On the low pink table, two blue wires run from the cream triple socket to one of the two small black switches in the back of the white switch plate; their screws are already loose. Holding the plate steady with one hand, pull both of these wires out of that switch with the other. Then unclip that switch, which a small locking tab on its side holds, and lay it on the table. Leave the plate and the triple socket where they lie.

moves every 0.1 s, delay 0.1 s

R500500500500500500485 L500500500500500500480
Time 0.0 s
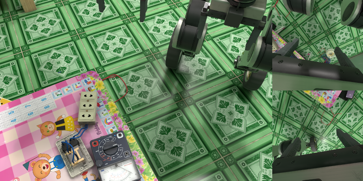C556 R489625399500600500405500531110e482553469 L554622372500600500595500468110e624572391

R498497494499501500500 L498497497502497502500
R495494486499504501500 L495493494505493504500
R490489475498507502500 L491488488508487507500
R487486467497508502500 L487483483512481510500
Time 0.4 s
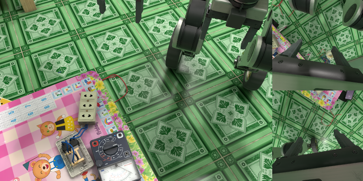C556 R487623395499600499406499535095e482554467 L553620370496600505597505475090e623572391

R484483461497510503500 L485480480514478512500
R483480456497511503500 L484479479515477512500
R482479454496512503500 L484479478515477512500
R482479453496512503500 L483478477515478513500e494497492
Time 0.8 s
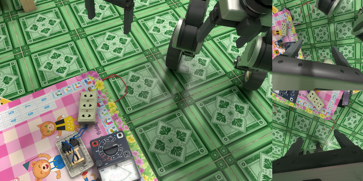C556 R481615377495600494413498549095e482558455 L547612361474594520596524511090e620571391

R482480453496512503500 L484477477516479512500e496496487
R481479453496512504500 L484477477518479510500e490495488
R481479454496512504500 L484476478521480509500
R481479454496512504500 L485476478523482508500e486492483
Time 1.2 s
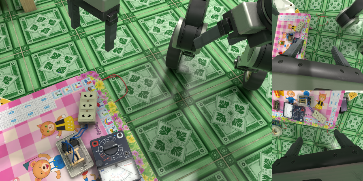C556 R473606357488599490423497564095e483560436 L540602351451582530582532547090e617570387

R482479454495512503500 L485477478524484507500e490490478
R482479454495511503500 L485477477524485507500
R482480456496511503500 L485475478524485507500
R484482459496510503500 L485475478524484507500
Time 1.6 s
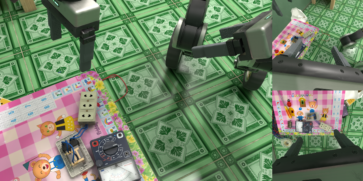C556 R466597337482597487435499576095e485556417 L534591341433561542564519574090e611565379

R487484466497509503500 L488479480521486506500
R490488474498507503500 L491485484515490504500
R493492483498504502500 L494491490509494502500
hold
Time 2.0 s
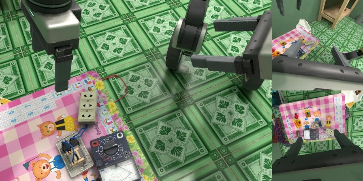C556 R461591323477596486445499584095e487549402 L529583334421544544549501587090e606561374

hold
hold
Le507501497
L500500500e517502490
R500500500 Le524501485
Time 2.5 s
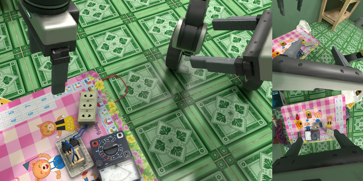C556 R461591323477596485446500584095e487548401 L529583333421543543548500588090e606561373

Le525499484
Le524496483
L500500500500500501500e523494482
L501500500e522492482
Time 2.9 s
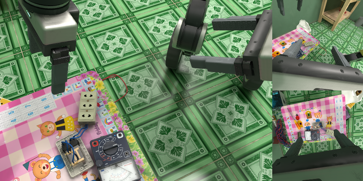C556 R461591323477596485446500584095e487548401 L529583333421543543548500588090e616560367

Le520490481
Le518488481
Le516486481
Le514485481
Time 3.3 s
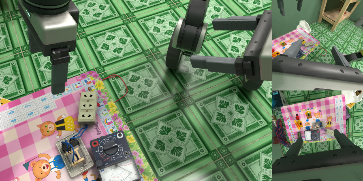C556 R461591323477596485446500584095e487548401 L529583333420542543548500588090e625556359

Le512483482
Le510482482
Le508481483
Le506481484
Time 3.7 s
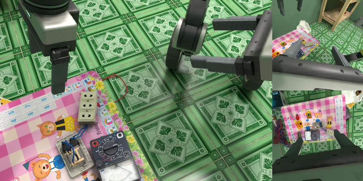C556 R461591323477596485446500584095e487548401 L529583333420542543548500588090e631549351

Le504481485
Le502480485
Le501480486
hold
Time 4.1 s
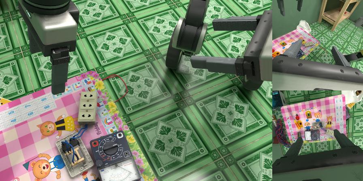C556 R461591323477596485446500584095e487548401 L529583333420542543548500588090e633541345

hold
hold
hold
R500502500 L500503500
R500507500e499506500 L500507500e500504498
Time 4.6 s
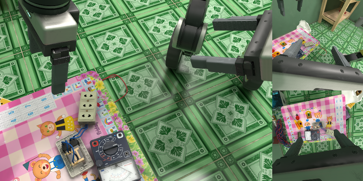C556 R461591323477596485446500584095e487548401 L529583333420542543548500588090e633538343

R500512500e499512500 L500512500e500509498
R499516500e499517500 L500516500e501516499
R500519500e500520500 L500519500e500520500
R500524500e501522500 L500524500e499523501
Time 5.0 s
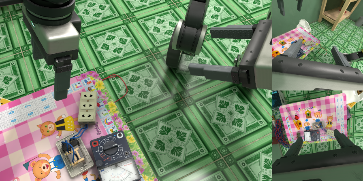C556 R461597323477596485446500584095e487553401 L529589333420542543548500588090e633542342

R500527500e501522500 L500526500e498524502
R500524500e501521500 L500523500e499522501
R500521500e500520500 L500521500e500520500
R500520500e500520500 L500520500e500520500
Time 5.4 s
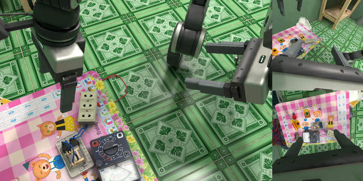C556 R461607323477596485446500584095e487562401 L529599333420542543548500588090e632552343

R500521500e500520500 L500521500e499521500
R500520500e500520500 L500520500e500520500
R500519500e500520500 L500519500e500519499
R500520500e500520500 L500520500e500520500
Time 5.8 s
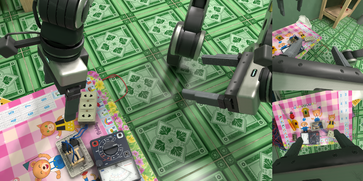C556 R461616323477596485446500584095e487571401 L529608333420542543548500588090e632560343

R500520500e500520500 L500520500e500520500
R500519500e500520500 L500519500e500520500
R500518500e500520500 L500518500e500519499
R500520500e500520500 L500520500e500520500
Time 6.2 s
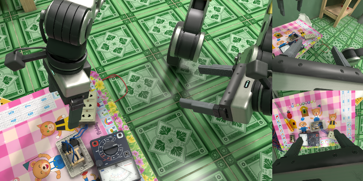C556 R461625323477596485446500584095e487579401 L529616333420542543548500588090e632569343

R500520500e500520500 L500520500e500520500
R500521500e500520500 L500521500e500521500
R500521500e500521500 L500521500e500521500
R500521500e500521500 L500521500e500521500
